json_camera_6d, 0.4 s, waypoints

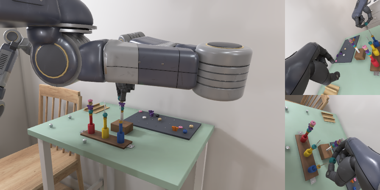R -77 22 758, -3 96 29, -26 -28 92, 5, tips 18 32 106, 18 59 108, 7 45 62, -10 43 56, -22 41 51. L -344 -97 906, 41 87 28, -91 42 3, 14, tips 15 -27 125, 15 -68 126, 6 -44 74, -10 -40 66, -22 -39 60. Base. Camera 391, 2 -97 -26
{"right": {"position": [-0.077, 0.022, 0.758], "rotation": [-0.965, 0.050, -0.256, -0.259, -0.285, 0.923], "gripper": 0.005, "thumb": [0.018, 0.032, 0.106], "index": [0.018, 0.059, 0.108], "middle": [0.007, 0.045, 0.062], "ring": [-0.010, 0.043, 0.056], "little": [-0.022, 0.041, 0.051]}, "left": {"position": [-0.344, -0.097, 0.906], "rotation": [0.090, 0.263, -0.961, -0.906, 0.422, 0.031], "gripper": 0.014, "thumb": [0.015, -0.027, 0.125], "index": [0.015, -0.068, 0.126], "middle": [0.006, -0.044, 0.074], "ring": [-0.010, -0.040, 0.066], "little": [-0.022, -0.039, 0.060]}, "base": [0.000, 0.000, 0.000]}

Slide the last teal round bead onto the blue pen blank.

{"right": {"position": [-0.078, 0.043, 0.766], "rotation": [-0.965, 0.048, -0.258, -0.261, -0.281, 0.923], "gripper": 0.000, "thumb": [0.018, 0.037, 0.104], "index": [0.019, 0.053, 0.105], "middle": [0.007, 0.045, 0.062], "ring": [-0.011, 0.043, 0.055], "little": [-0.022, 0.041, 0.051]}, "left": {"position": [-0.344, -0.097, 0.907], "rotation": [0.090, 0.263, -0.961, -0.906, 0.421, 0.030], "gripper": 0.014, "thumb": [0.015, -0.027, 0.125], "index": [0.015, -0.067, 0.125], "middle": [0.006, -0.043, 0.074], "ring": [-0.010, -0.040, 0.066], "little": [-0.021, -0.039, 0.060]}, "base": [0.000, 0.000, 0.000]}
